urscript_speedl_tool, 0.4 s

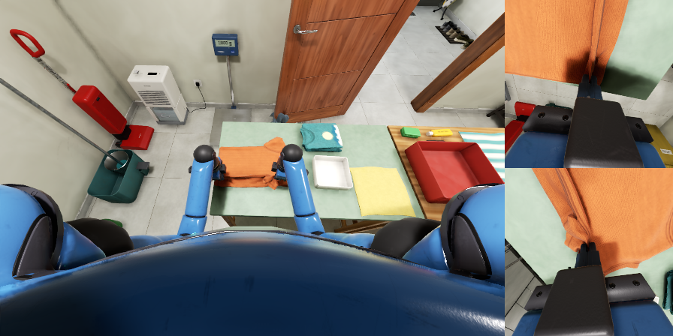R 122 748 332, -9 100 4, 18 -3 98, 4. L -152 751 331, 9 99 4, 0 4 -100, 3. Base. Head 0 63. Camera 1624, 0 89 45, 100 0 0

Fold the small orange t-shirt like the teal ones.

speedl(in_tool([0.002, 0.027, 0.049, 0.19, -0.08, 0.20]), a=5) # right
rq_move(253) # right
speedl(in_tool([-0.003, -0.026, 0.049, -0.19, -0.05, -0.01]), a=5) # left
rq_move(251) # left
set_base([0.000, 0.000, 0.000])
set_head([0.00, 0.00])
